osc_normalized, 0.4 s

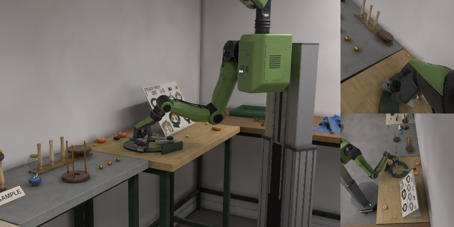R 479 -325 39, 0 0 -100, 82 -58 0, 16, tips 12 25 124, 18 68 125, 6 45 69, -10 42 61. Base. Camera 1032 1471 537, -35 -92 -18, -93 36 1

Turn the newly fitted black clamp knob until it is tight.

[0.000, 0.000, 0.000, 0.000, 0.000, 0.000, 0.52, -0.027, -0.130, 0.028, -0.011, 0.131, 0.030, 0.000, 0.000, 0.000, 0.000, 0.000, 0.000, 0.000, 0.000, 0.000]
